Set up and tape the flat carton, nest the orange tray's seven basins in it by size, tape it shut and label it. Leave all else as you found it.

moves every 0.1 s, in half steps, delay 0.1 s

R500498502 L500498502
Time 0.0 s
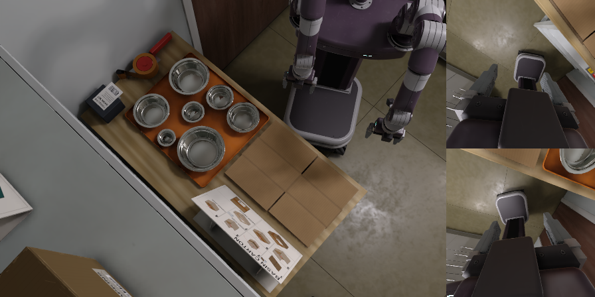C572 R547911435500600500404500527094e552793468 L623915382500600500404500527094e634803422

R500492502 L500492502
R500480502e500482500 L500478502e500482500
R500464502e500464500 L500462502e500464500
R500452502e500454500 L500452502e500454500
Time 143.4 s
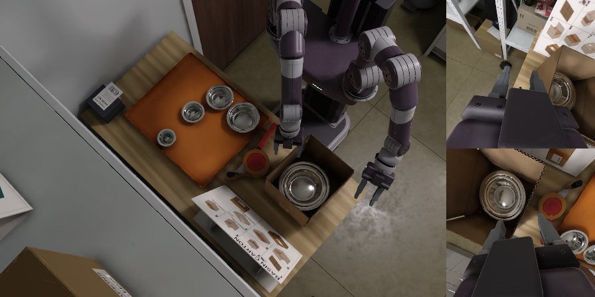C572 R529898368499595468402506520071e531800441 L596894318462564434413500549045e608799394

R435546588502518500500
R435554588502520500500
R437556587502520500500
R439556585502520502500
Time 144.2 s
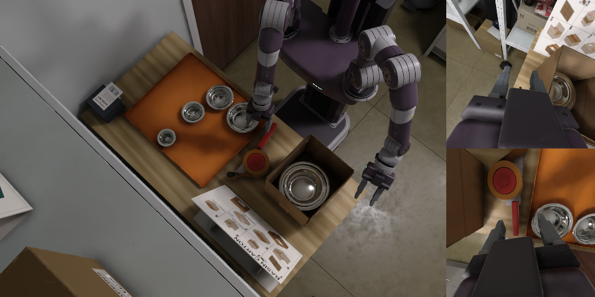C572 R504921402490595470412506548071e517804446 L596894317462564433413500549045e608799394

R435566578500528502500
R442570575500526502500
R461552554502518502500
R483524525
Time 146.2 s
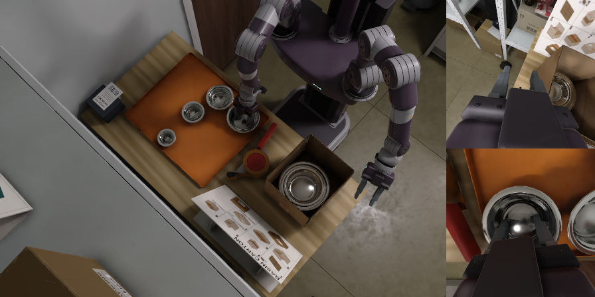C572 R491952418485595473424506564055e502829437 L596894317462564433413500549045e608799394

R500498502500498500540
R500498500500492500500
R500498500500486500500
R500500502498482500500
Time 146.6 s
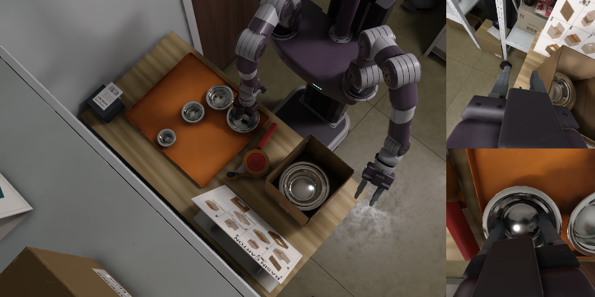C572 R491952418486595473420506560072e501829437 L596894318462564433413500549045e608799394

R500494502498482500500
R502474502
R500448502500496500500
R500426502502500502500
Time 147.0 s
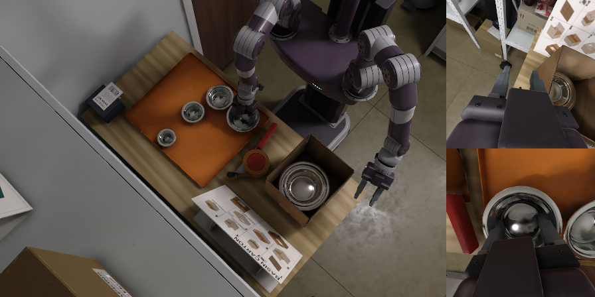C572 R491947418488595471416506553073e501824440 L595894317462564433413500549045e608799394

R502414496
R513408483502498504500
R524406467502492504500
R537414452502486502500
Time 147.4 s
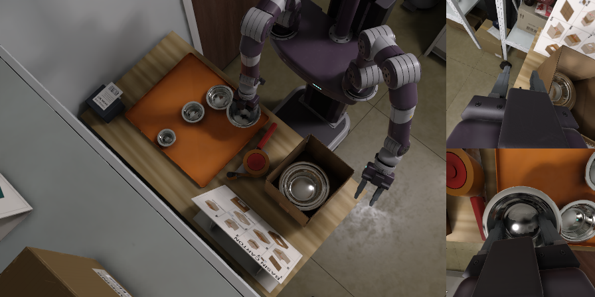C572 R493929414486595472414503551073e510807447 L596894318462564433413500549045e608799394

R545426440500482500500
R543440442500482500500
R539454452500486498500
R536460458498488498500
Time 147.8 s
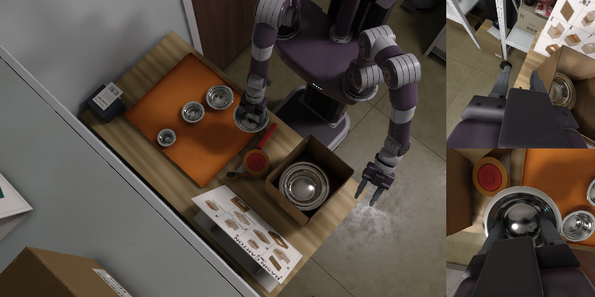C572 R501916403489595471409502541073e518799449 L596894318462564433413500549045e608799394

R532462462498490498500
R528468468498490500500
R526472471500492500500
R524472473500494498500
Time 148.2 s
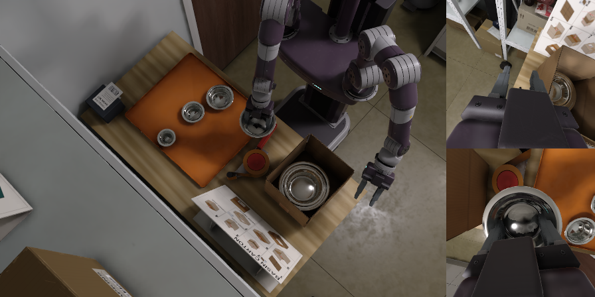C572 R507910396491595470406502535073e522797449 L596894318462564433413500549045e608799394

R524472473498494498500
R528468468498492498500
R539454450498488498500
R552446433500484498500
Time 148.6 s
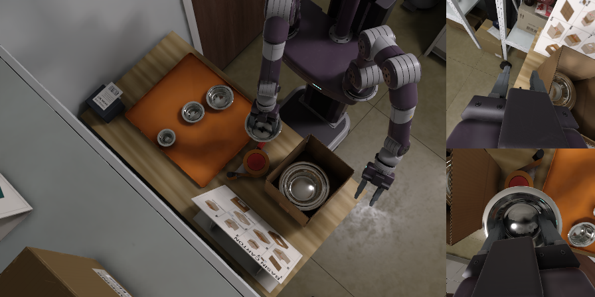C572 R513902388494595469405504529073e525795449 L596894318462564433413500549045e608799394

R560452423500484500500
R565466418498484500500
R565480416498484498500
R567490414498486498500
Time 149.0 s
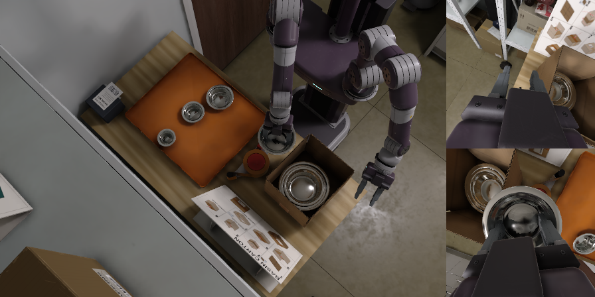C572 R526895371498595469402504518074e530797443 L596894317462564433413500549045e608799394

R567494412498488498500
R567496414498488498500
R567498414498488498500
R565508418498490498500
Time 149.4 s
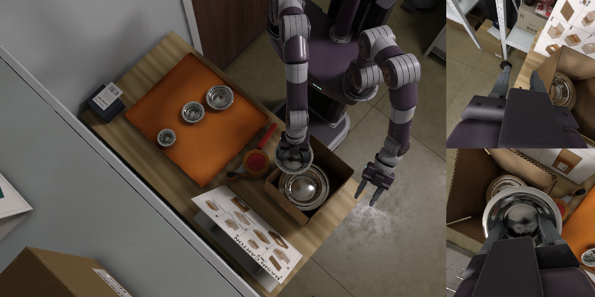C572 R540894353501595470401505510074e536807431 L596894317462564433413500549045e608799394

R558532427498492498500
R543560444496494498500
R524588471
R506602492
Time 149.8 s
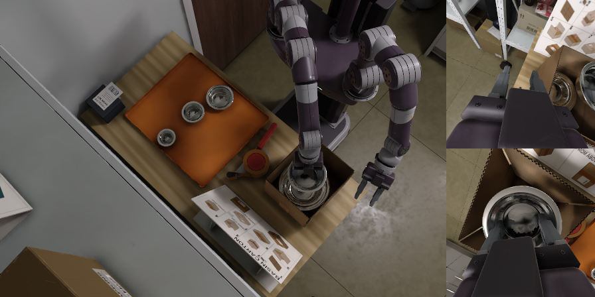C572 R550906341504595470400505506074e541821421 L596894317462564433413500549045e608799394

R500608502498500500500
R498612504
R498608504
R498602504
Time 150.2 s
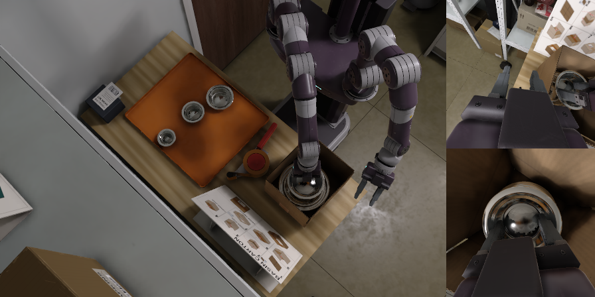C572 R550929340503595470400505505074e541836415 L596894318462564433413500549045e608799394

R498580504
R498562506
R498544504
R498530504
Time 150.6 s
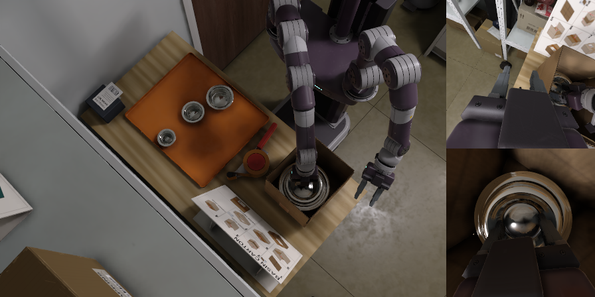C572 R550943340504595470400505505074e542846413 L596894317462564433413500549045e608799394

R498514502
hold
R500502504
hold
hold
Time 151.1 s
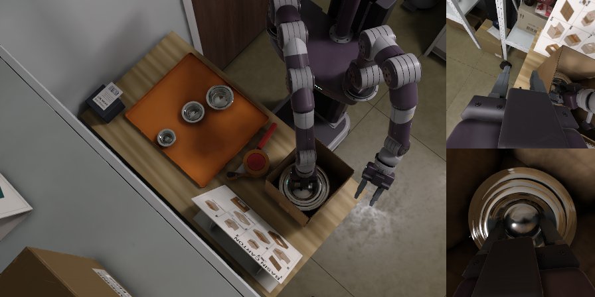C572 R550944340503595469400505505074e542848413 L596894317462564433413500549045e608799394

hold
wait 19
R500502504498500500480
hold
hold
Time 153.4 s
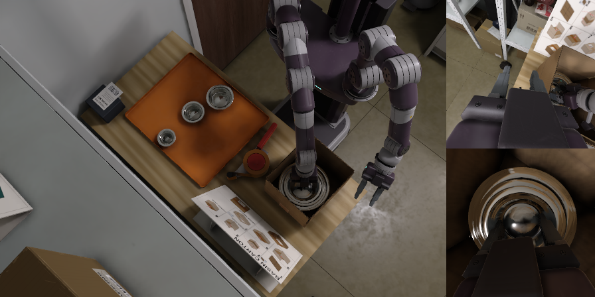C572 R550945340503595469400505505059e542848413 L596894317462564433413500549045e608799394

hold
hold
R500474502
R500430502
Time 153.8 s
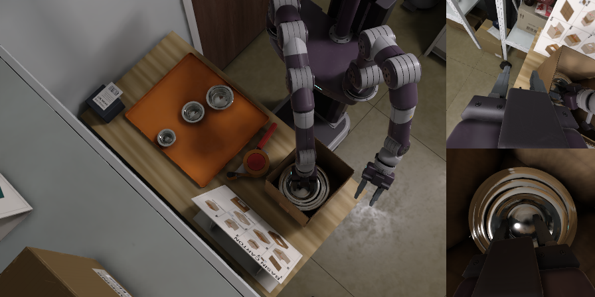C572 R550944340503595469400505505054e542846413 L596894318462564433413500549045e608799394

R500396502
R498386504
R498386504
R498386502
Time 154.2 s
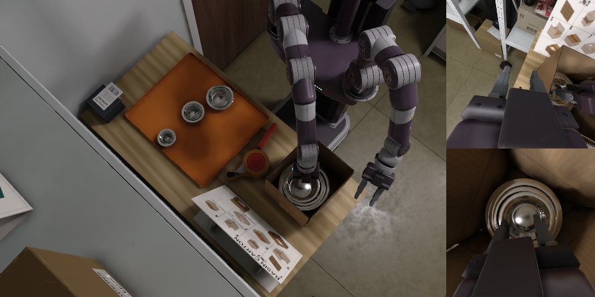C572 R550924340503595468400505505054e541830417 L596894318462564433413500549045e608799394

R496388506
R489390513502502500500
R474408535502506500500
R454436562502508500500
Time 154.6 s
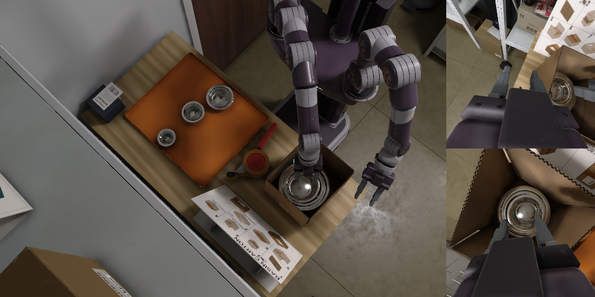C572 R548902342503595468400505506054e539816424 L596894317462564433413500549045e608799394

R437464581500512500500
R431486588502514500500
R431500590502514500500
R429508590502516500500
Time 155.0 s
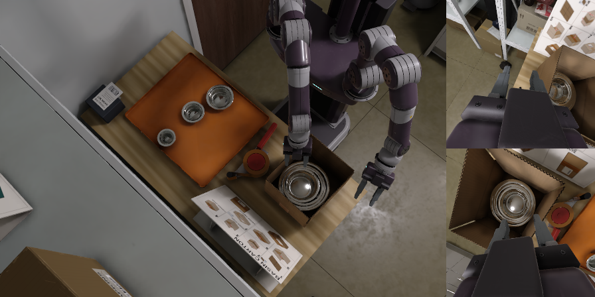C572 R536896358501595468401506514054e533803436 L595894318462564433413500549045e608799394

R429514590502518500500
R431520588502518500500
R431526590502518500500
R431530588502520500500
